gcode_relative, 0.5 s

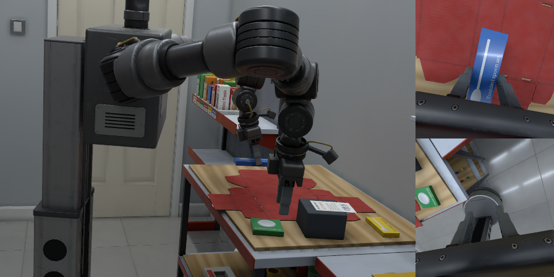R 428 -275 193, 0 17 -99, 0 -99 -17, 40. L 434 324 128, 29 4 -96, 13 -99 0, 44. Base. Camera 216 -1409 599, 3 97 -23, 100 -1 8

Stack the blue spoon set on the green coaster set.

T2 G91 G1 X10.2 Y-144.6 Z-0.1 A0.2 B-0.3 C-3.5 S38.4
